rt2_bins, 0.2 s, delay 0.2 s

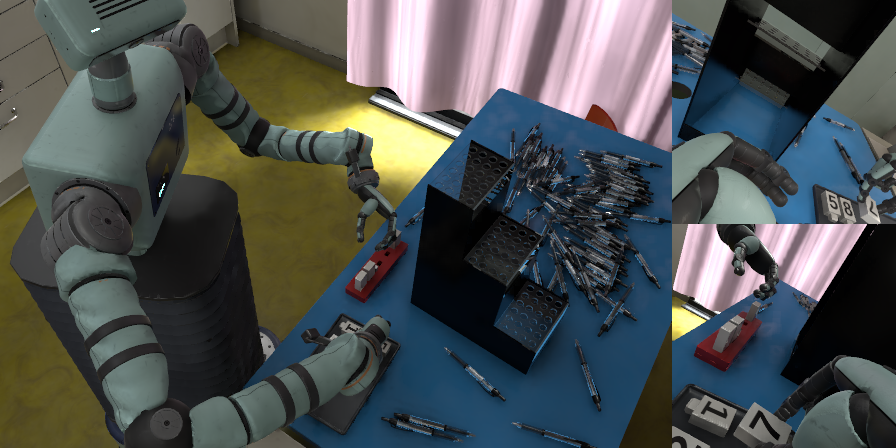R 476 -177 65, -17 27 -95, 60 79 12, 9, tips 13 24 104, 13 55 105, 6 36 56. L 465 14 113, -22 -93 -31, -95 13 29, 25, tips 13 -20 104, 17 -58 105, 4 -58 105. Base. Camera 506 -769 1081, -9 64 -76, 99 13 -1

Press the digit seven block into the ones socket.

0 127 148 135 141 124 95 255 128 128 128 128 128 128 128 128 128 129 129 128 127 132 132 175 128 128 128 128 128 128 128 128 128 128 128 128
